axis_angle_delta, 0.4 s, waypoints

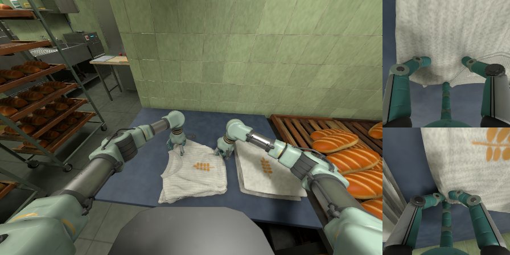R 566 -171 32, 16 13 -98, 57 80 20, 4, tips 0 -10 146, 11 6 147, -6 4 148. L 607 75 23, 0 0 -100, -91 -41 0, 69, tips 0 43 147, 37 -21 146, -37 -22 146. Base. Head 0 42. Camera 111 -1 653, 74 0 -67, 0 -100 0

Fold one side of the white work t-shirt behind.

right position: 0.0 0.0 0.0; gripper: 4.1; thumb: 0.0 3.0 -2.2; index: -3.6 -2.0 -3.3; middle: 3.9 -2.3 -4.0
left position: 0.0 0.1 -0.5; rotation: 0.37 0.90 0.22 0.1; gripper: 7.1; thumb: 0.0 0.0 -0.1; index: 0.2 -0.2 0.1; middle: -0.1 0.0 0.1
base: 0.0 0.0 0.0
